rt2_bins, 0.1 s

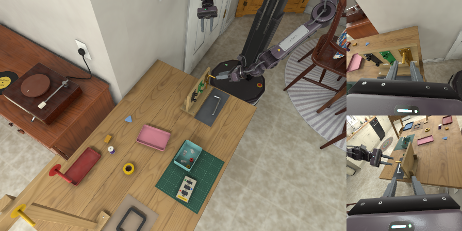R 471 -151 1035, 65 54 -53, 46 -84 -29, 40. L 616 73 925, 31 -76 -57, -94 -14 -32, 31. Base. Camera 1428 417 1932, -38 -32 -87, -66 75 1

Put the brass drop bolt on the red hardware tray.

0 128 128 128 128 128 128 162 130 123 124 128 128 130 191 128 128 128
